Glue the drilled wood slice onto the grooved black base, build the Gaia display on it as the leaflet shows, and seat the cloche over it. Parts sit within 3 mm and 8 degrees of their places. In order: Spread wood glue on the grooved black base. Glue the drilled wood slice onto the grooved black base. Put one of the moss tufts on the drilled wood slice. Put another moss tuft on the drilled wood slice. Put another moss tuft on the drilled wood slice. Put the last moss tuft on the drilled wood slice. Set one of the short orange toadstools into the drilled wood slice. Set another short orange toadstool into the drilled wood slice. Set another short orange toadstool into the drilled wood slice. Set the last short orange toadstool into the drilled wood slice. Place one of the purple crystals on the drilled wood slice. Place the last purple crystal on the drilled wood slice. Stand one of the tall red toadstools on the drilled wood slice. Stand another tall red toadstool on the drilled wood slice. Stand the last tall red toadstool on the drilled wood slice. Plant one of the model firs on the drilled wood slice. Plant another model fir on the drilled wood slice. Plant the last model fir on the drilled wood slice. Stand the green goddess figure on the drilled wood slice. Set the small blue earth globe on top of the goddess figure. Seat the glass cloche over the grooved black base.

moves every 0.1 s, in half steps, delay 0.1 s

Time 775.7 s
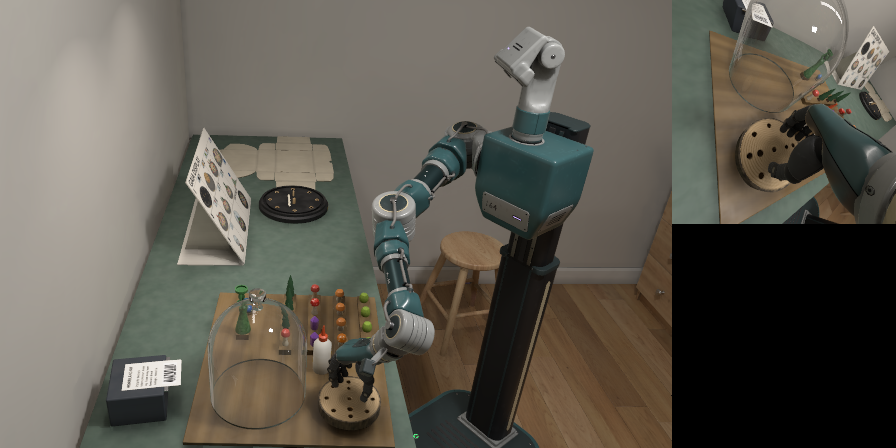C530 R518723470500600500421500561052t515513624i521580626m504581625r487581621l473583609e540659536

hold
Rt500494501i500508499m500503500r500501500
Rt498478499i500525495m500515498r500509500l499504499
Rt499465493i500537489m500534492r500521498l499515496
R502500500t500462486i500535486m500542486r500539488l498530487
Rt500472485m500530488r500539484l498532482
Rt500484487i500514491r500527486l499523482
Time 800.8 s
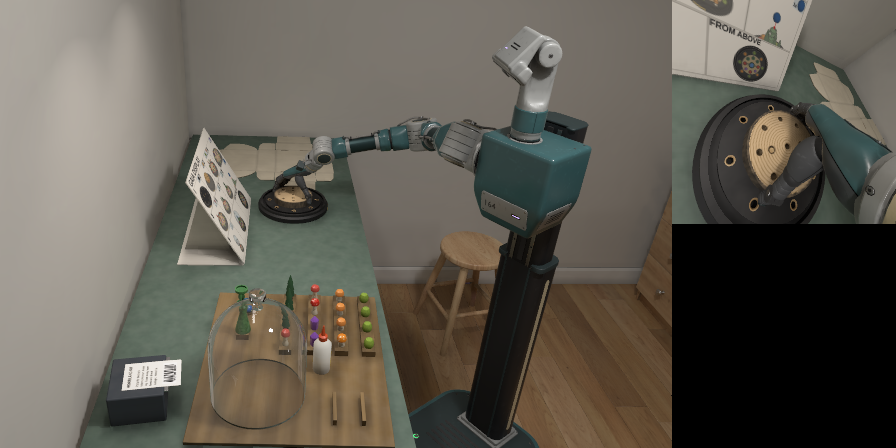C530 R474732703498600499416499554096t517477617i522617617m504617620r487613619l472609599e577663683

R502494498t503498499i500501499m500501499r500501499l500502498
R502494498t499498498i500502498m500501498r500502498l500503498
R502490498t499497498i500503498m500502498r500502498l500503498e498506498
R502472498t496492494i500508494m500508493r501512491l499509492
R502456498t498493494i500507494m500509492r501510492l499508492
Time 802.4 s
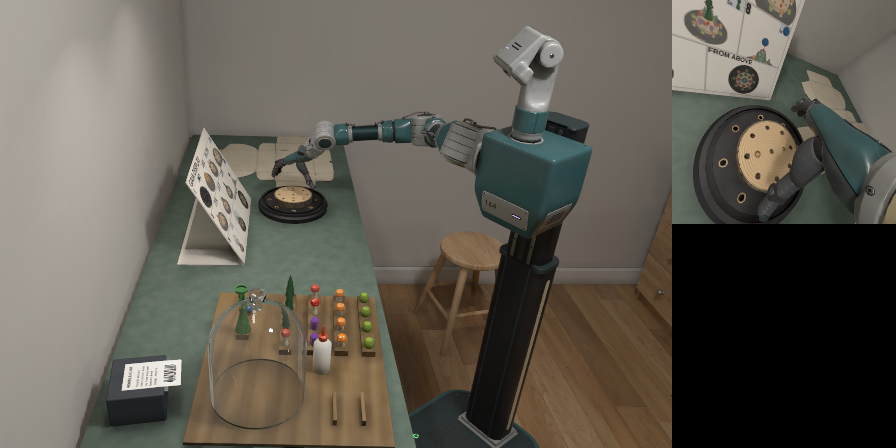C530 R474719703498600499416499553096t515467610i521626611m504627611r487626608l470622587e579659684

Rt498517510i502487508m502488509r502427463l508422488
Rt500511505i501489505m501488507r503457453l507440459
Rt500506502l504474459
Rl501497482
hold
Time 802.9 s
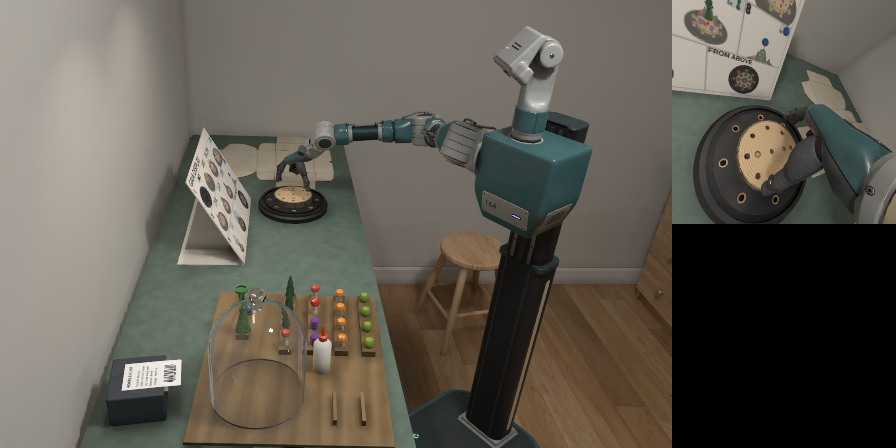C530 R474719703498600499416499554096t515487623i524606624m506608625r490541570l478539565e579659684

Rr500500499l500500498
Rr500500499
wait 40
R500480492t500509501i500492501m500496500
R503464480t500514501i500486501m500491500
R507458452500498500500t500516501i500485501m500488500
R513466421t500514500i500487500m500488500e510500501
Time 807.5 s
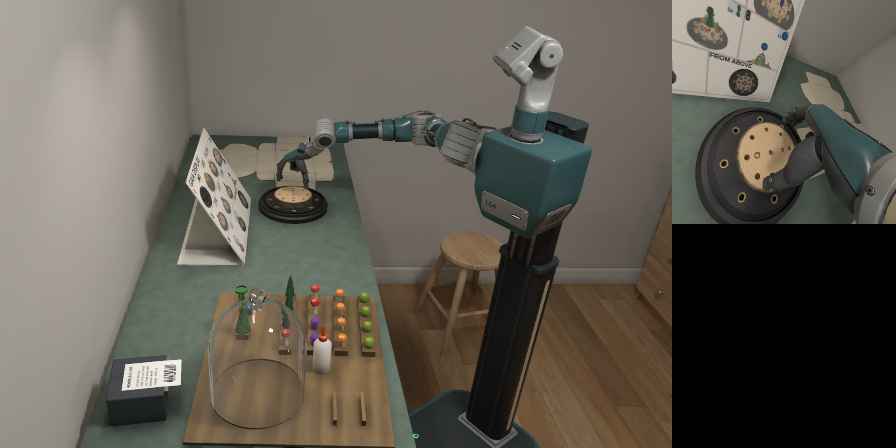C530 R474716701498600499416499554089t515496624i524598625m506602625r490540566l478539560e580658685

R516480389500496498500t500514500i500487500m500488500e506508498
R518492369500494498500t500514500i500488500m500488500
R522504361500494498500t500506500i500493500m500488500
R524506361500494500500t500504500i500495500m500488500e484504497
R524506361500494500500t500502500i500496500m500495500e474506497
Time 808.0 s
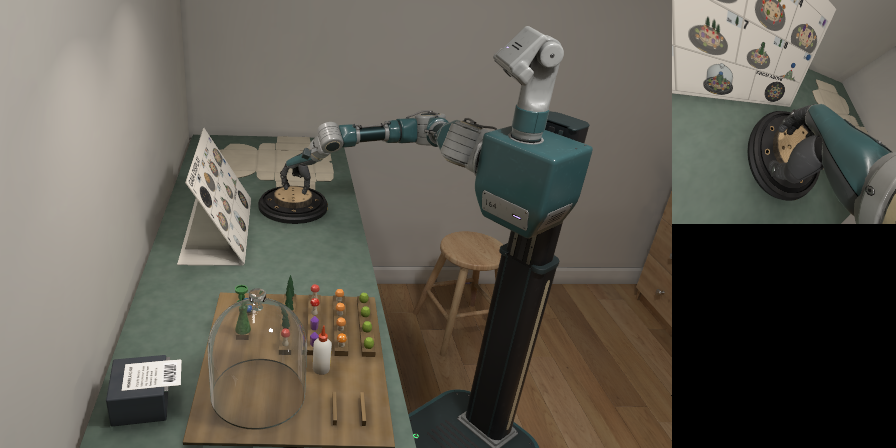C530 R479712675499600500414499550049t515516624i524578625m506583625r490540566l478539560e582658685

R524506361500494500500i500497500m500495500e464504496
R526506361500494498500t500504500i500497500r500500499l501500499e448498493
R528506361498494498500t500501500i500499500m500498500r500500499e435492488
R530504363498494498500t500503500i500498500m500498500e421478485
R530504363500494500500t500499500i500501500m501500500r500500501e395442480
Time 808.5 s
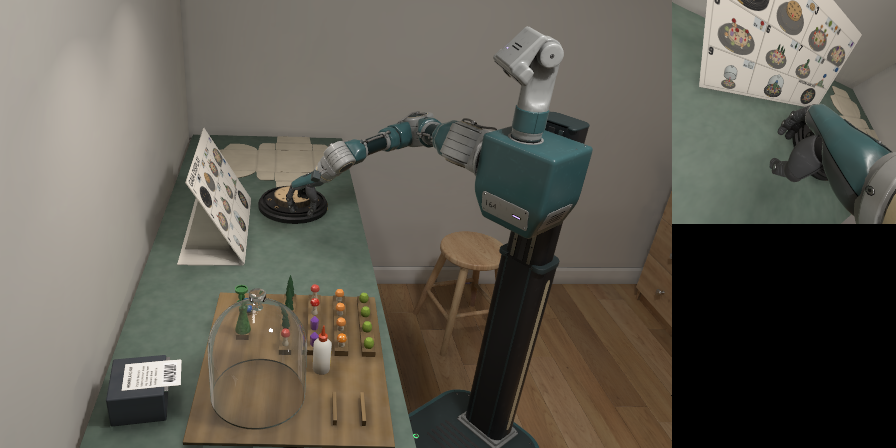C530 R485714640499600500411499546039t515520624i524574625m506575625r490540566l479539560e571659683

R532504366500494500500r500500501e374416467
R534508364500494498500t500499500m500501500e359418444
R534508362500494498500e360444424
R536506362500494498500e367462404
R538506364500494498500e376476389
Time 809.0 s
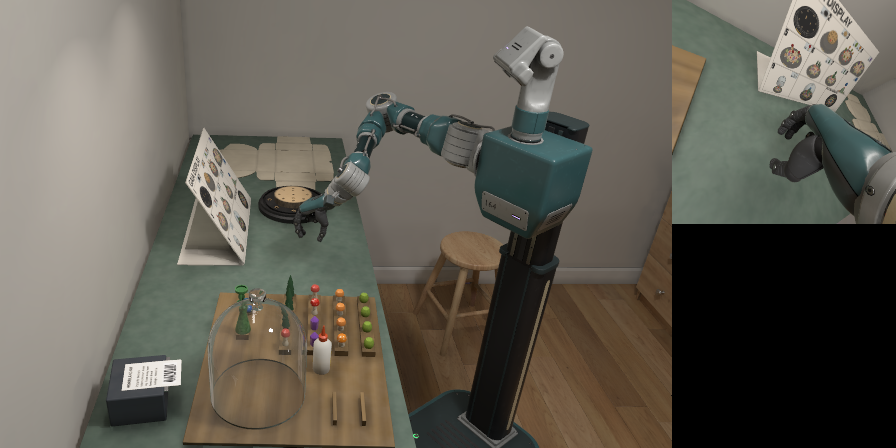C530 R493715606499600500409499542040t515519624i524575625m506575625r490540566l479539559e540642672

R540506364498494498500
R540504366500494500500
R542504366500494500500
R546504366500494500500
R548506369500494498500
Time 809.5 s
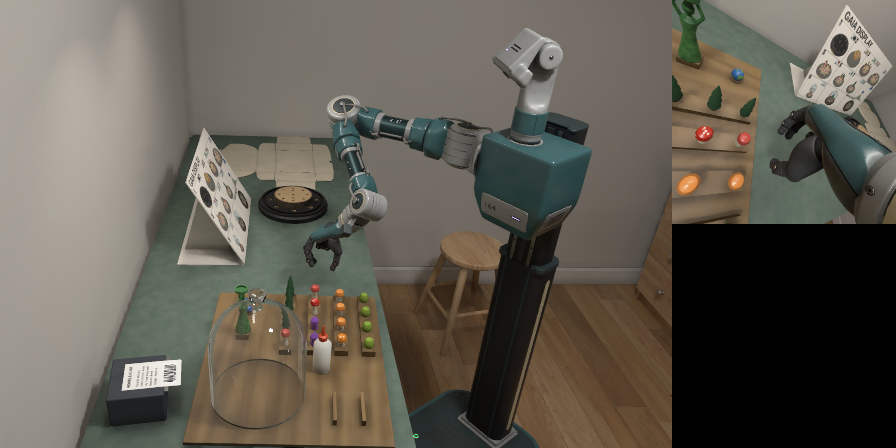C530 R503717572499600500407499537040t515519624i524575625m506575625r490540566l479539559e512638638

R555506371500494498500e465504350
R561506375498494500500e480506353
R567504378498494500500e496514354
R569506382500494500500e508522362
R568510392500494500500e517524375
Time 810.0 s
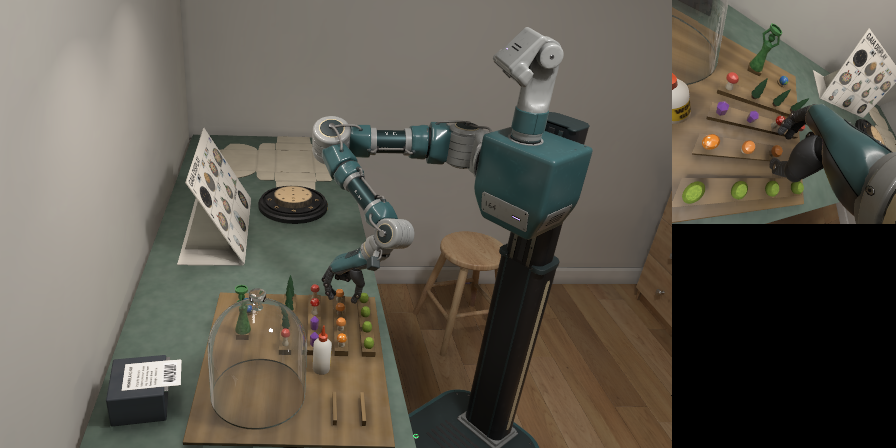C530 R517719540500600500405500533040t515519624i524575625m506575625r490540566l479539559e504641599

R565516408e524522389
R550524435498496500500e522524423
R532528460
R515522483
hold
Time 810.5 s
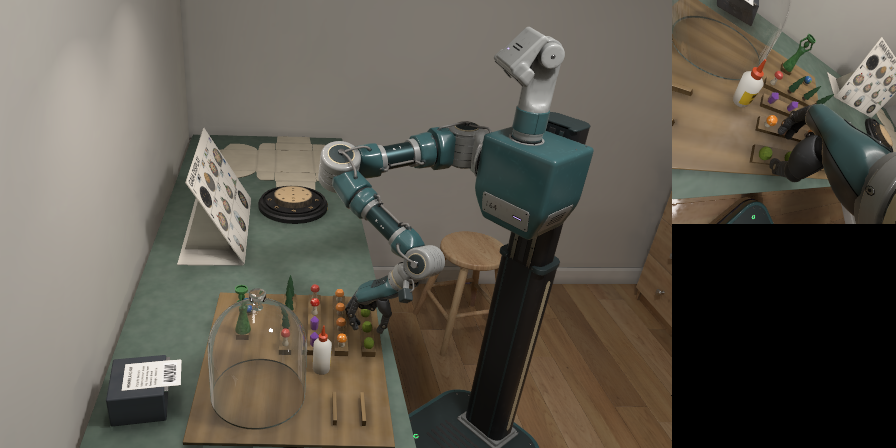C530 R530723520500600500404500529040t515519624i524575625m506575625r490540566l479539559e510647574

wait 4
R504500500
hold
hold
hold
R504514498502500500500t500505500i500495500m500495500
R504530496
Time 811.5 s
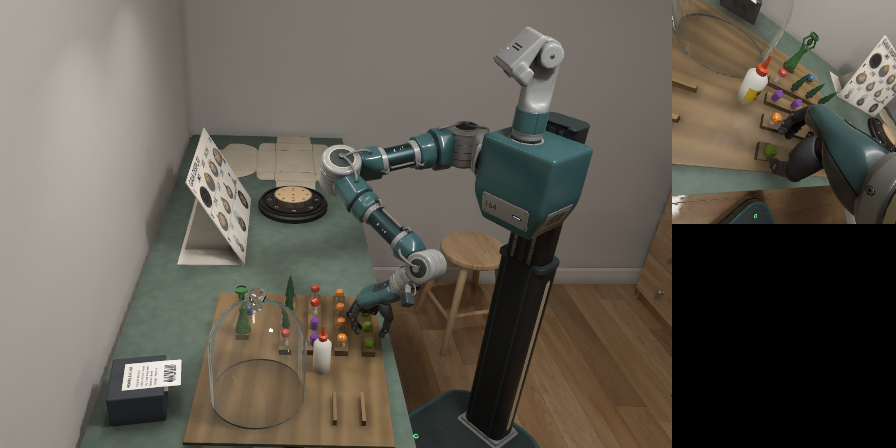C530 R531725519500600500404500529040t515519624i524575625m506575625r490540566l479539559e510648573

R504536496i500495500m500495500
R502528498i500499500m500499500
R502518500t500508499i499496500m500496499r500501498l500500499
R504508500t500499500i500499500m500499500r500501500l499500500
Rt500505499i500496499m500496499r500500499l500500499
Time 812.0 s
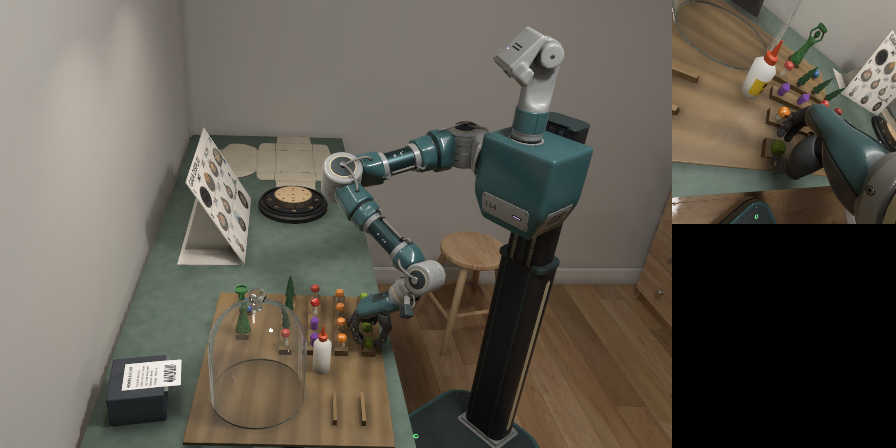C530 R531732519500600501404500529029t515525624i524569625m506569625r490540566l479539559e511652572

R502500500t500498500i500501500m500501500r500500501l500500501
R502500500i500501500
Rt500498501m500502501
hold
Rt500504500i500496500m500496500
Rt500505500m500495500
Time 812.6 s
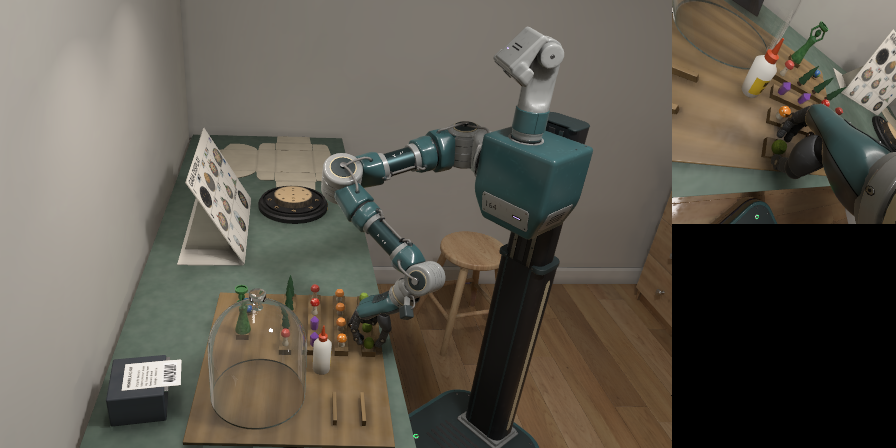C530 R531732519500600500404500529028t515526624i523568625m506569625r490541566l478539560e511653572

Rt500505500i500496500m500495500
Rt500504500i500496500m500495500
Rt500499500i500496500m500499500
Rt500503499i500499500m500498499r500500499l500500499
Rt501509497i500499499m500497498r500500497l501500497
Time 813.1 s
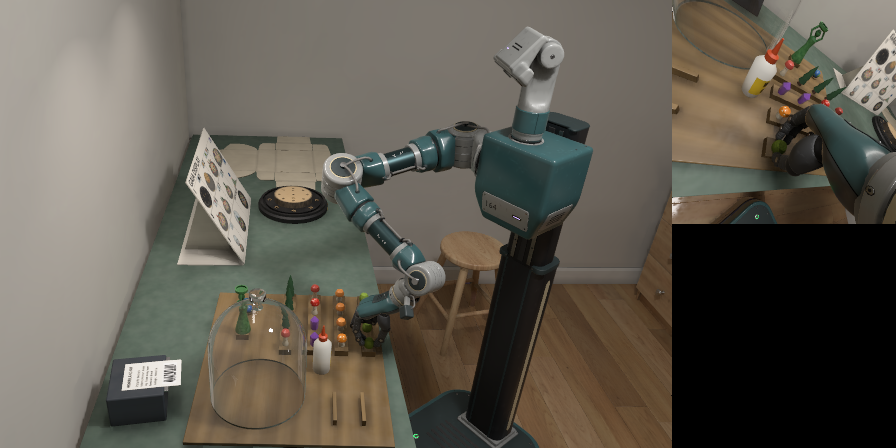C530 R531732519500600500404500529020t515528625i524563626m506563626r490541566l478539560e511653572

hold
R502490500i499497499m500496499r500500497l501501497
R500470502t500507499i499496499r500500497l501500497
R493450512500502500500i499495499e487468521
R480434531500504500500r500500497l500500498e480456543
